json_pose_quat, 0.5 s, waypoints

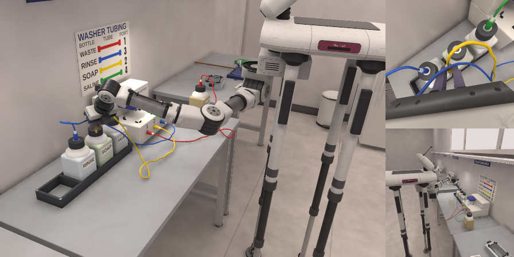R 817 360 232, 49 -33 -81, -55 -84 0, 16. Base. Camera 183 1409 823, 20 -87 -45, -97 -25 4
{"arm": {"position": [0.817, 0.360, 0.232], "rotation": [0.091, 0.910, -0.272, 0.298], "gripper": 0.016}, "base": [0.000, 0.000, 0.000]}

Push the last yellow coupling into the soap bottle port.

{"arm": {"position": [0.851, 0.340, 0.240], "rotation": [0.071, 0.903, -0.165, 0.391], "gripper": 0.000}, "base": [-0.001, 0.001, 0.000]}
